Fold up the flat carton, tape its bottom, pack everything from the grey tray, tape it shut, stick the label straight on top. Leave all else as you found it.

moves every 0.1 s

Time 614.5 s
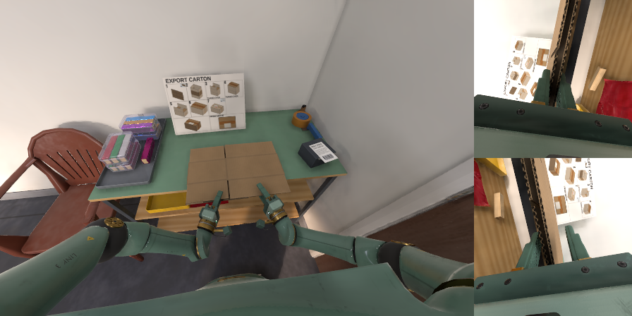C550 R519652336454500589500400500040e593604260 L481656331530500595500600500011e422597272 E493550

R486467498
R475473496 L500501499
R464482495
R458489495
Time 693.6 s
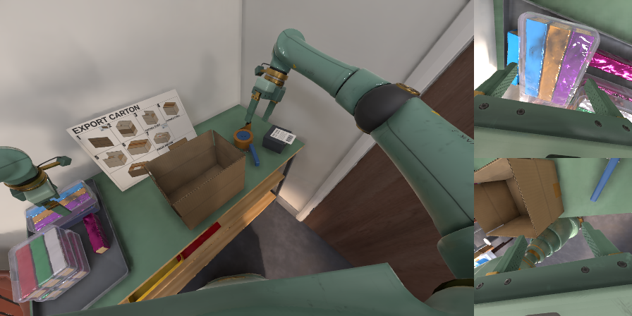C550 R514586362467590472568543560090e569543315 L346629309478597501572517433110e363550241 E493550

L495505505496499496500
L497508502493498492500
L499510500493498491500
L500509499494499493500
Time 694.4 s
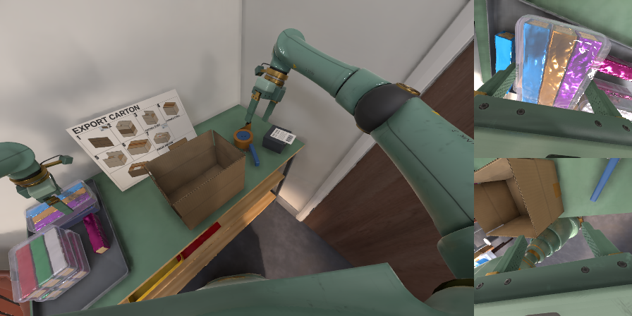C550 R514586362467590472568543560090e568543315 L345634311491599489575500434107e366554250 E493550

hold
L500499500
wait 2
L503484500500498500500
L508468500500495500500
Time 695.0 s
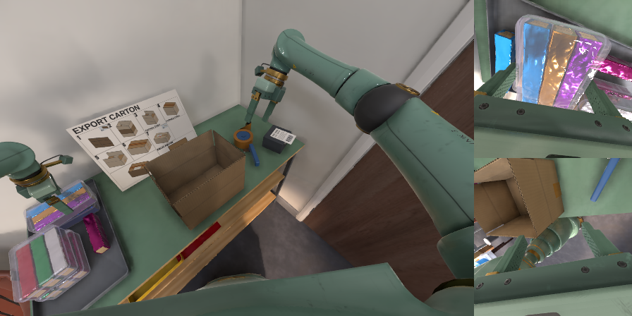C550 R514586362467590472568543560090e569543315 L345632311491599489576500435107e366553250 E493550

L521455501500488500500
L534449501500483500500
L544451502500481500500
L548455502500481500500
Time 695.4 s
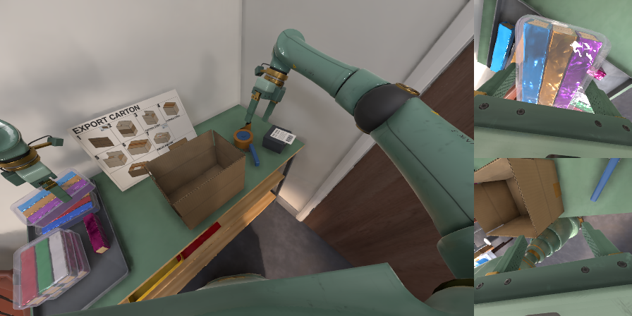C550 R514586362467590472568543560090e568543315 L358613311493599488588501453107e363546246 E493550

L552458502500482499500
L555459503500482499500
L557462504500482499500
L557466506500483499500
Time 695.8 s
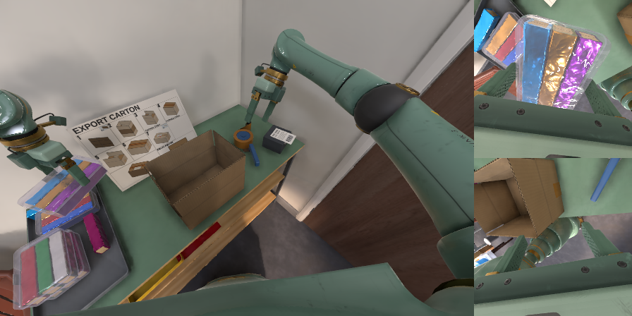C550 R514586362467590472568543560090e568543315 L380597312496599487598501478107e364541249 E493550

L559471509500482499500
L562475512499482500500e514483532
L564482516499482500500e518484536
L564488519500482499500e523486539
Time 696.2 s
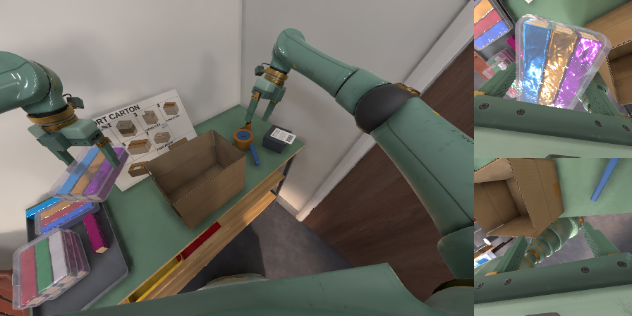C550 R514586362467590472568543560090e569543315 L404587317500599486600501503107e370534261 E493550

L564495521500482499500
L563498523501482499500
L564500523501482500500
L564500524501483500500
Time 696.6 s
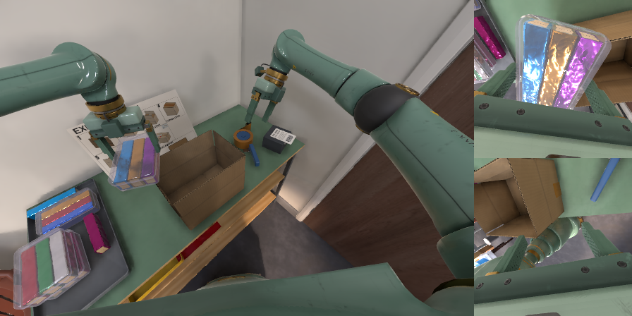C550 R514586362467590472568543560090e568543315 L430587326504599486596501529107e382531278 E493550

L564500524500483499500
L563500524501483499500
L562499523501483499500
L562500523501483500500
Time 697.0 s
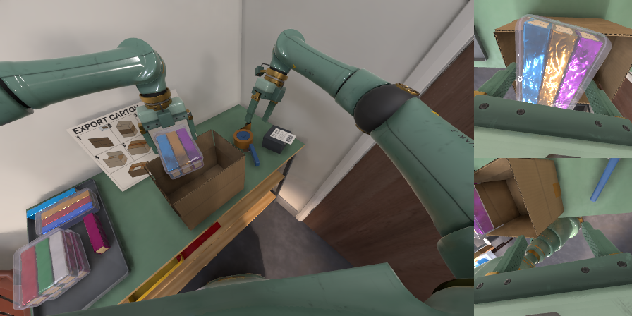C550 R514586362467590472568543560090e568543315 L455587336507599487586501552107e401529292 E493550

L556500521501484500500
L547499517501487499500
L528499509501493499500
hold
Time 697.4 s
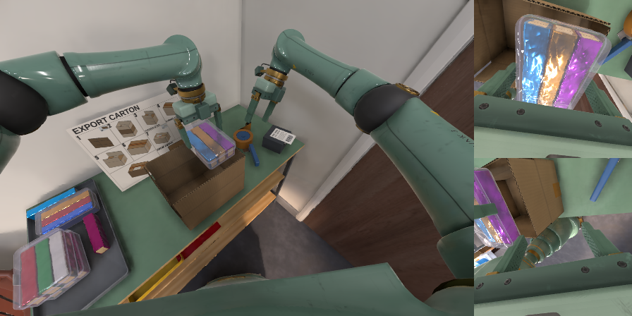C550 R514586362467590472568543560090e568543315 L474588343509599489575501566107e417528298 E493550

hold
hold
hold
hold
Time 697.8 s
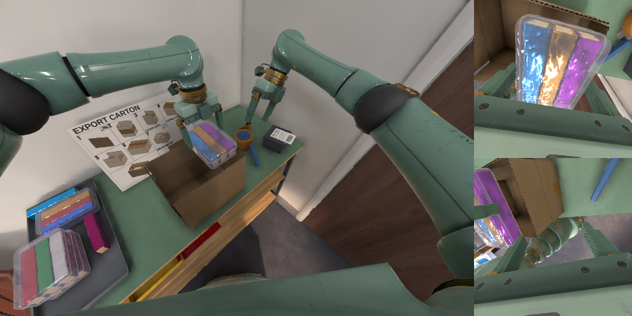C550 R514586362467590472568543560090e568543315 L474588343509599490575500566107e417528298 E493550

hold
hold
L501499499
hold
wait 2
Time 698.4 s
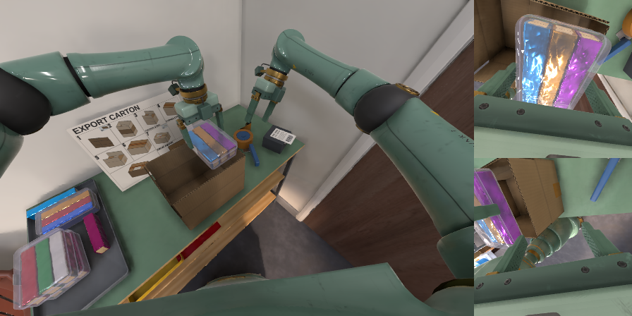C550 R514586362467590472568543560090e568543315 L474588343509599490575500566107e418529298 E493550

L500518499
L500539499
L499553500
L499556500
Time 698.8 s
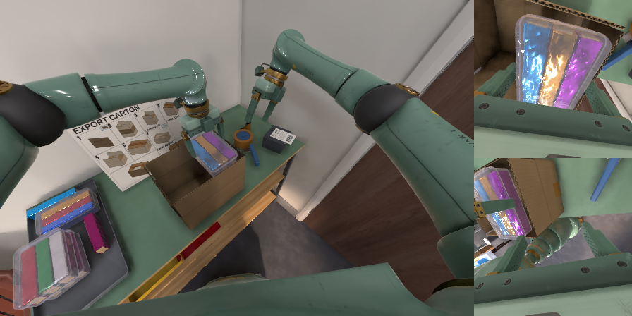C550 R514586362467590472568543560090e568543315 L474601343509599489575500566107e418537299 E493550

L499557500
L500557499
L500558500
L500557500
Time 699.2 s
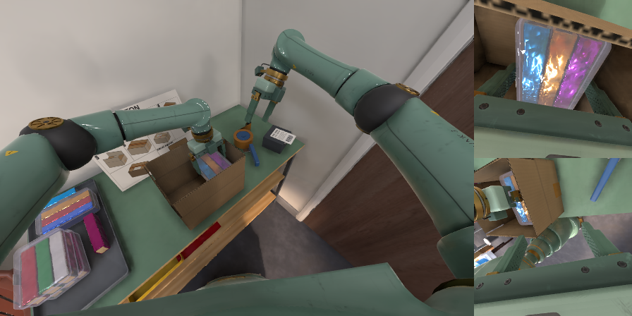C550 R514586362467590472568543560090e568543315 L474626344509599489575500566107e421551299 E493550

L499551499500501500500
L499542499
L500532499
L500523500
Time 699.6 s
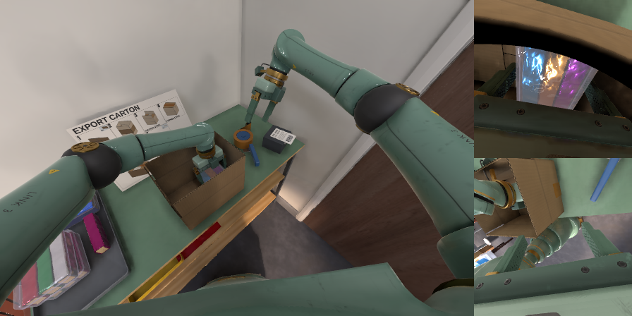C550 R514586362467590472568543560090e568543315 L474644343509599489575500566107e427563297 E493550

L500512500
hold
hold
hold
L500499500
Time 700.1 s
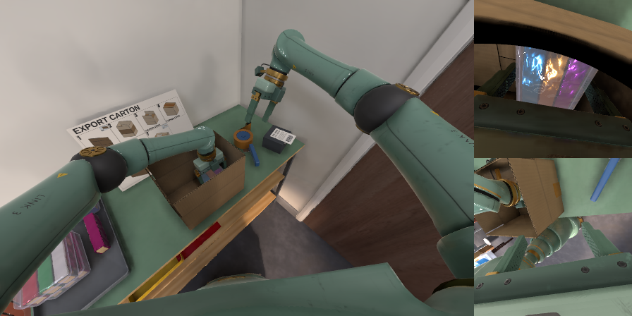C550 R514586362467590472568543560090e568543315 L474647344509599489575500566107e429565296 E493550

hold
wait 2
L500500499500500500514
hold
L500501499
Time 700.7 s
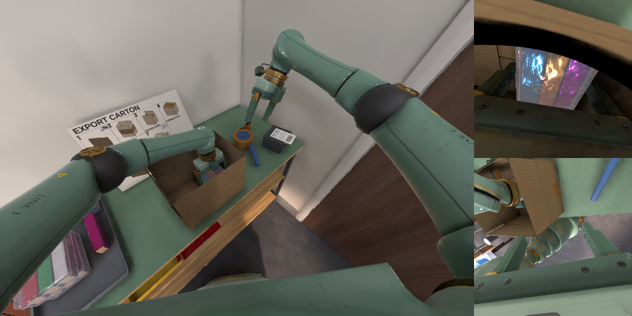C550 R514586362467590472568543560090e568543315 L474647344509599489575500566110e429565296 E493550

L501498498502499497500
L501493496504499491500
L501488496506498487500
L501487497508497485490
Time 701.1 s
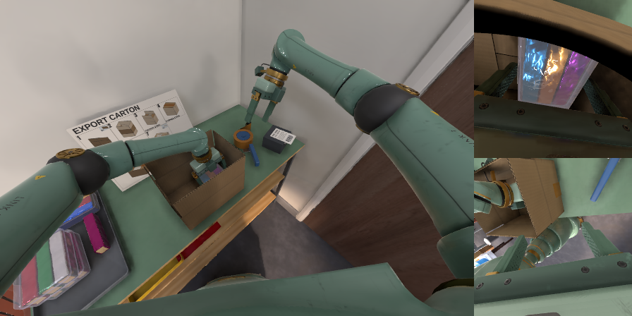C550 R514586362467590472568543560090e568543315 L475644343522597496573486567110e420565295 E493550

L504490501507497488500
L507495505504499493479
L510499507
L510501508
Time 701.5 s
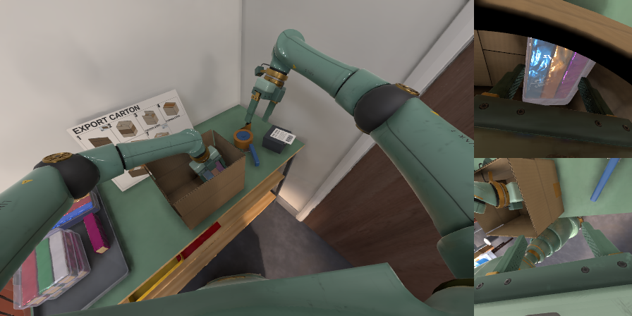C550 R514586362467590472568543560090e568543315 L477642345531595501570477567088e415566293 E493550

L508501505
L503500502
L498489498499500501500
L493473495498500503500
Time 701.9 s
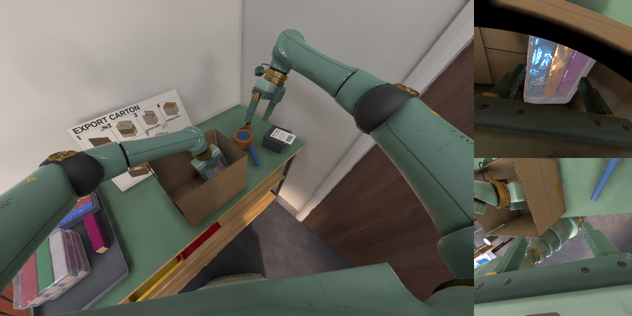C550 R514586362467590472568543560090e568543315 L478640345530596500571478567088e417565294 E493550

L492454494498501505500
L492441495498501505500
L494432497499501505500e490454507
L494431498498501506522
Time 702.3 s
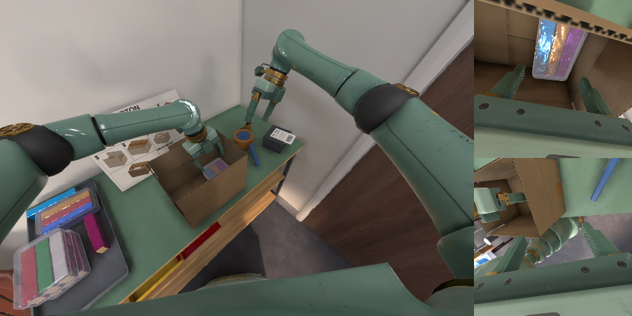C550 R514586362467590472568543560090e568543315 L475615344523597498573484567090e411550296 E493550

L485436494498504506500
L472443489499508506500
L454461482499513506500
L441481477499518505500
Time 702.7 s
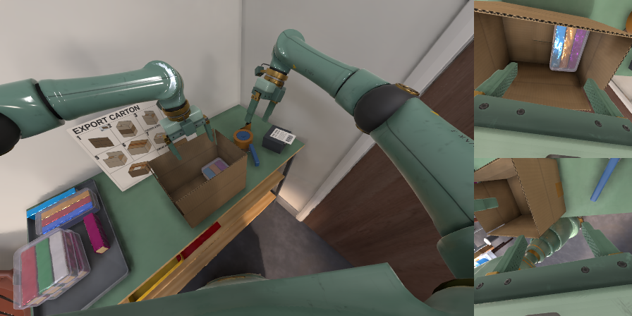C550 R514586362467590472568543560090e568543315 L461596339514599495582491556110e403535293 E493550

L434494474499521505500
L432497474499521505500
L433497474499521505500
L433497474499521505500
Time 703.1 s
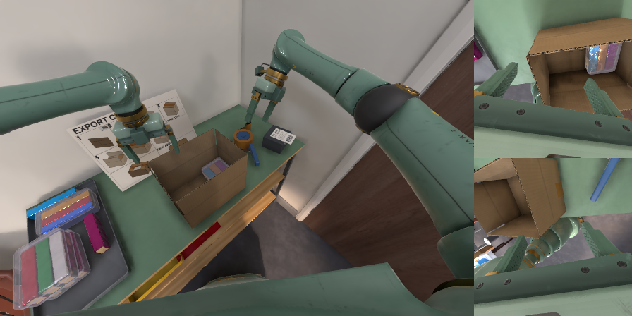C550 R514586362467590472568543560090e568543315 L434594328506600493596496529110e384535280 E493550

L432498474499521505500
L432499474499521505500
L431502475499522505500
L432505477499522505500
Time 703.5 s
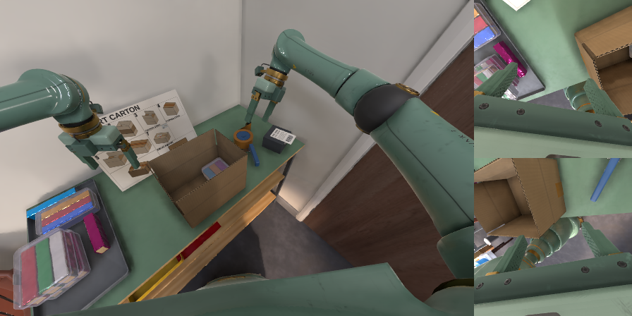C550 R514586362467590472568543560090e568543315 L406595319498600492600502499110e371536263 E493550

L432510480500522505500
L431514481500521505500
L432519484499521505500
L432523486499521506500
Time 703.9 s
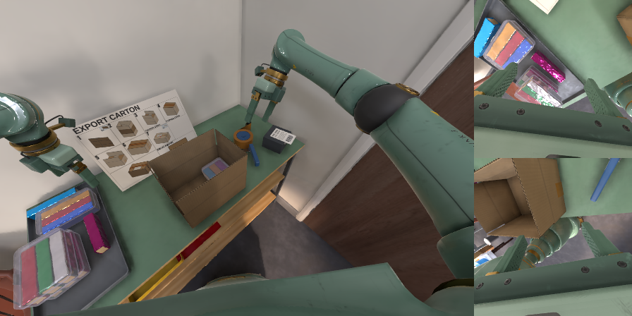C550 R514586363467590472568543560090e568543315 L378601312490599494595508468110e363540248 E493550

L434525488500521505500
L435525488500521505500
L436529488501522505500
L440535489501522505500
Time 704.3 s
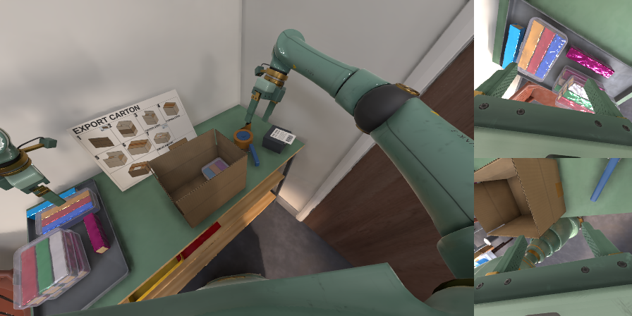C550 R514586363467590472568543560090e568543315 L352613308483599498580513442110e361543238 E493550

L450539491501520505500
L461540494501518505500
L476529496501512504500
L490512498
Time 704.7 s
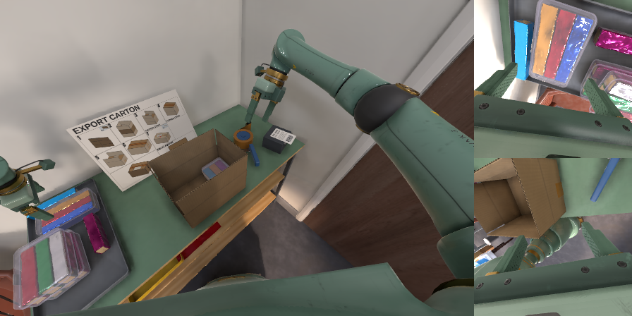C550 R514586362467590472568543560090e569543315 L338627306478598503565517426110e361547237 E493550

L498502499500501501500
hold
hold
L505513503500502500500
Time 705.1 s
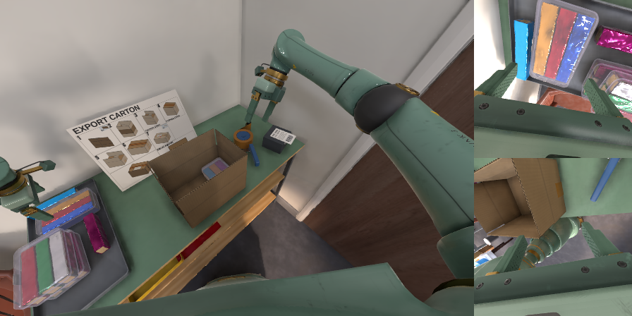C550 R514586362467590472568543560090e568543315 L338627306478597503565517426110e361547237 E493550

L510531508500503500500
L510538509500503500500e506513519
L506534506501502500500
L499521505
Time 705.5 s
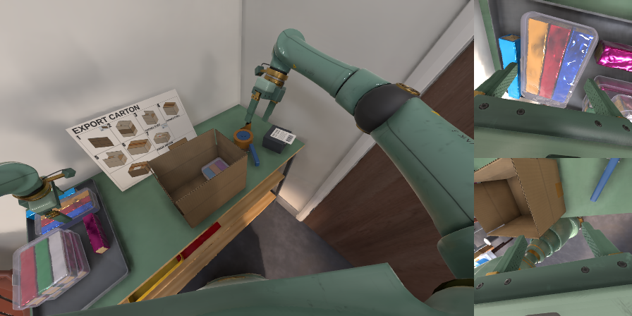C550 R514586362467590472568543560090e568543315 L341642309478598504562517423110e364552243 E493550

L495509505
L495504505497500498500
L497507502492499494500
L499510501491498492500
